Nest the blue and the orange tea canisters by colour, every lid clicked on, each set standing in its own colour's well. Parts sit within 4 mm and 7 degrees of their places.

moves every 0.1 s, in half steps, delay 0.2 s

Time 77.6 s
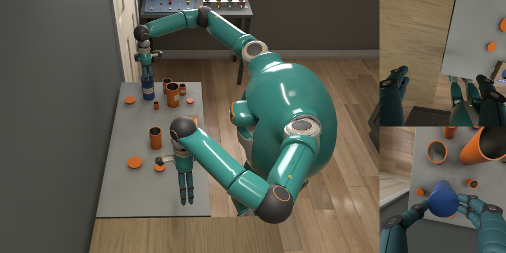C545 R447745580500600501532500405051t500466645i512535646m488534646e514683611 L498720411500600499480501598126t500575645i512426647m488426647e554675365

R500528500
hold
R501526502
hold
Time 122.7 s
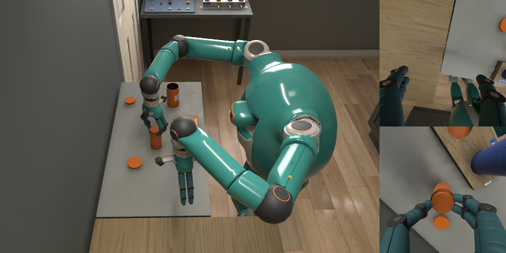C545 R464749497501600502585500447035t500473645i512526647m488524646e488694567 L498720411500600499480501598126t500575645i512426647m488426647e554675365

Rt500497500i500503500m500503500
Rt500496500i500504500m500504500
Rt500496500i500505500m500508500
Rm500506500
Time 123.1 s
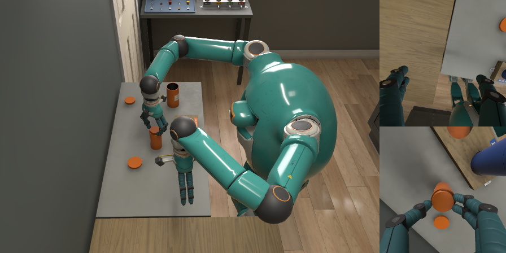C545 R464749497501600502585500447040t500470645i512529647m488526646e488694567 L498720411500600499480501598126t500575645i512426647m488426647e554676365

hold
Rt500499500
hold
hold
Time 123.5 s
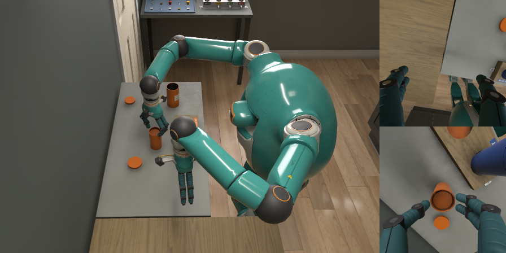C545 R464749497501600502585500447049t500466645i512533647m488533646e488694567 L498720411500600499480501598126t500575645i512426647m488426647e554676365

R499482503t500492500i500508499m500508500
R496460509t500490500i500509499m500510500
R486444528
R472442549i500504500
R459456572e516472546
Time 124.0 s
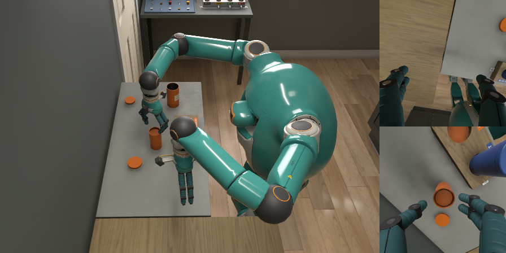C545 R463743499501600502585500448063t500459646i512540646m488540646e488692568 L498720411500600499480501598126t500575645i512426647m488426647e554675365

R452476587e520480555
R449496595
R447510596500500500500
R446520595498500501500
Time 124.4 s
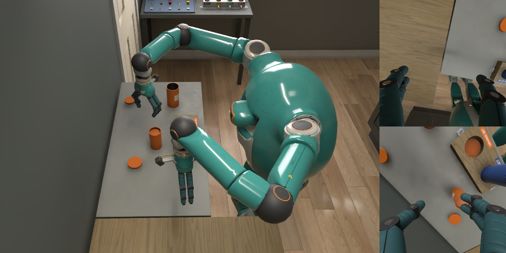C545 R454735515501600501585500448069t500456645i512542647m488543646e491686577 L498720411500600499480501598126t500575645i512426647m488426647e554675365

R448526594
R452532592
R451538590
R451544586e509512518
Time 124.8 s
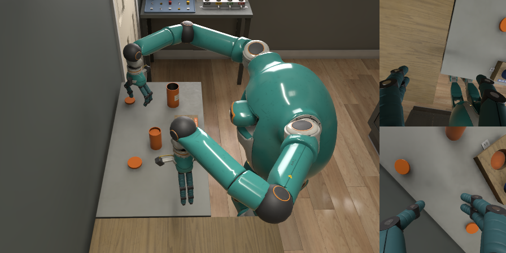C545 R443740536501600500585500448069t500456645i512542647m488543646e495688587 L498720411500600499480501598126t500575645i512426647m488426647e554675365

R452548585e507514512
R456554583e504520507
R459560576
R465560562498500501500
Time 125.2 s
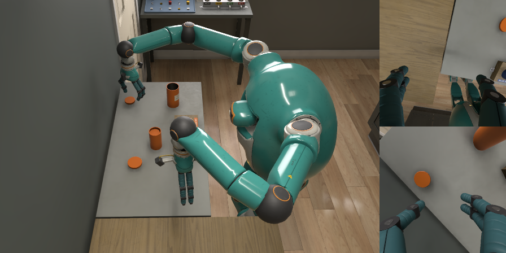C545 R431751557501600501585500448069t500456645i512542647m488543646e497693591 L498720411500600499480501598126t500575645i512426647m488426647e554675365

R474556545
R485544526
R492528511
R497516504
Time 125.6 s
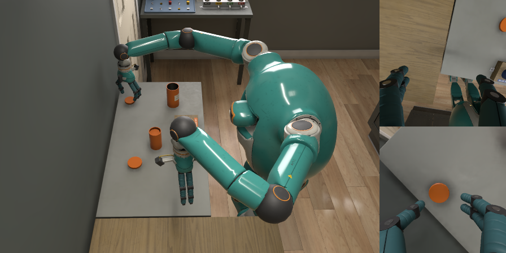C545 R425762568501600500585499447069t500456645i512542647m488543646e496698590 L498720411500600499480501598126t500575645i512426647m488426647e554675365

R500508500501500502500
R500504500
hold
hold
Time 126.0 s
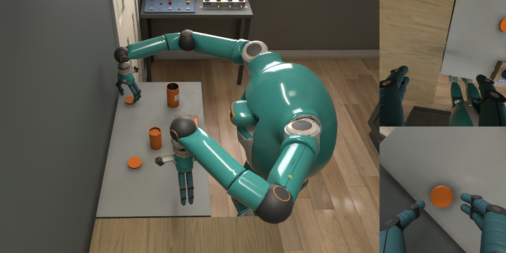C545 R425766568500600500585500448069t500456645i512542647m488543646e496700589 L498720411500600499480501598126t500575645i512426647m488426647e554675365

hold
R499514503t500505500i500495500m500495500
R501526506
R501526506t500505500i500495500m500495500
R499518503t500505500i500495500m500495500
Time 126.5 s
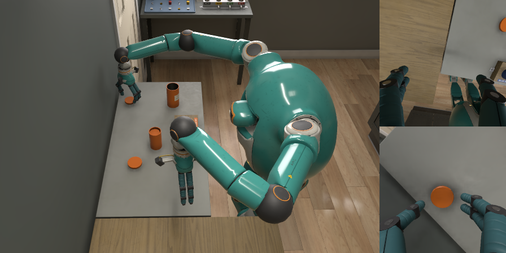C545 R425767569500600500585500448068t500457645i512542647m488542646e496701589 L498720411500600499480501598126t500575645i512426647m488426647e554675365

R500510500t500505500i500495500m500495500
Rt500505500i500495500m500495500
R500500500t500505500i500495500m500495500
Rt500505500i500495500m500495500
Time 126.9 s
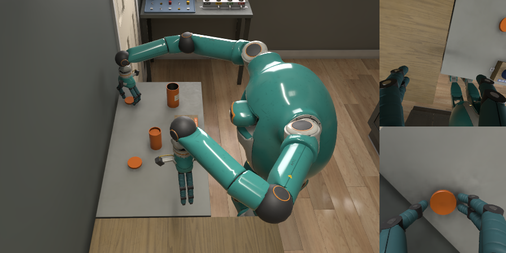C545 R425771570500600500585500448055t500463645i512536647m488536646e496703589 L498720411500600499480501598126t500575645i512426647m488426647e554675365

Rt500505500i500495500m500495500
Rt500501500i500499500m500499500
Rt500514496i500490498m500490498
Rt500527490i500480494m500480494
R501498497t500537484i500472490m500472491
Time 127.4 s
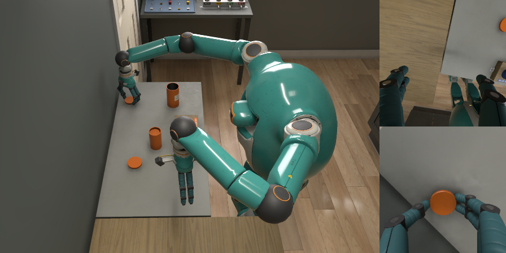C545 R425771570500600500585500448047t500467646i512531647m488532647e496703589 L498720411500600499480501598126t500575645i512426647m488426647e554675365

R504486491t500535485
R510472481i500471490m500471491
R520460462
R530456445
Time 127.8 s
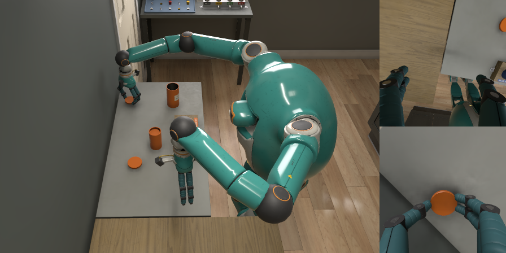C545 R425769568500600500585500448043t500471644i512530646m488531646e496702590 L498720411500600499480501598126t500575645i512426647m488426647e554675365

R537456433e502474508
R541458424e498474501
R543460420
R543462420
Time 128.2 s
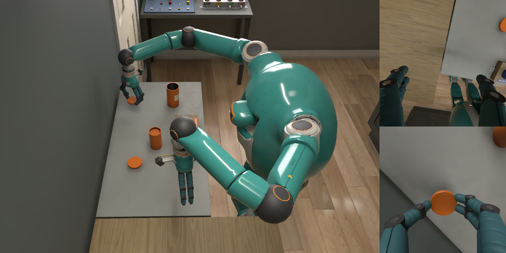C545 R432760555499600500585501448042t500471644i512530646m488530646e498698592 L498720411500600499480501598126t500575645i512426647m488426647e554675365

R542464418
R542466418
R544470417
R545472415e484486466
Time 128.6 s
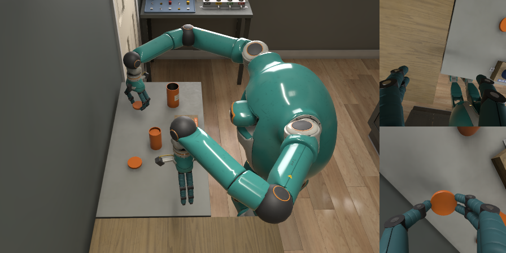C545 R442751538499600500585501448042t500471644i512530646m488530646e496694590 L498720411500600499480501598126t500575645i512426647m488426647e554675365

R543472416
R544474417
R544480417
R543482416
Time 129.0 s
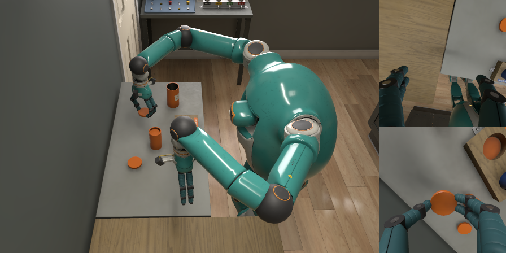C545 R452745519500600500585500448042t500471644i512530646m488530646e493691583 L498720411500600499480501598126t500575645i512426647m488426647e554675365

R539490425
R532498437
R523506458
R515512476
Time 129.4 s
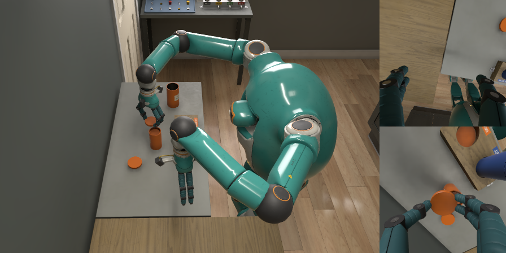C545 R461742502500600500585500448042t500471644i512530646m488530646e489691572 L498720411500600499480501598126t500575645i512426647m488426647e554675365

R506512490
R501508497
hold
hold
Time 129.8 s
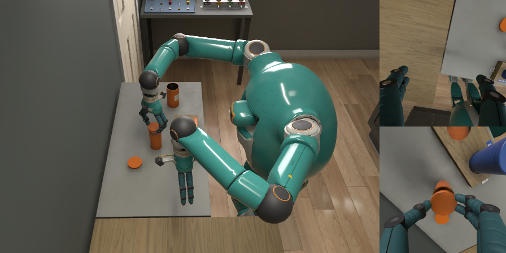C545 R464744497500600500585500448042t500471644i512530646m488530646e488692568 L498720411500600499480501598126t500575645i512426647m488426647e554675365

R500500500
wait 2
R501508502
R504514503
R502516504
R501514502e499498503
